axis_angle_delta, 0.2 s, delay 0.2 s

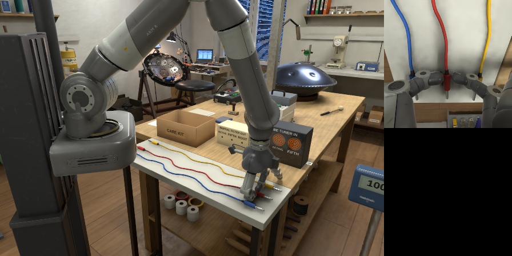R 537 -56 4, 4 3 -100, 79 61 4, 15, tips 0 -21 158, 30 125 157, 0 17 160, -30 125 157. Base. Camera 172 -726 522, 20 91 -36, 98 -22 0

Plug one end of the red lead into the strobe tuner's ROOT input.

position: 0.0 0.1 -0.1; rotation: 0.96 -0.27 -0.05 0.1; gripper: 0.9; thumb: 0.0 0.1 0.0; index: 0.0 0.1 -0.1; middle: 0.0 -0.3 0.0; ring: 0.0 0.1 -0.1
base: 0.0 0.0 0.0
